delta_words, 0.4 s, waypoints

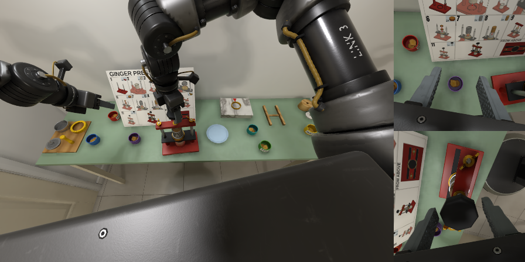R -87 387 316, 0 100 0, 54 0 -84, 65. L -352 371 344, 11 85 52, 98 0 -22, 53. Base. Camera 649, 0 85 52, 100 0 0

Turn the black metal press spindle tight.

R up 39 near 9 L right 0 B500500500
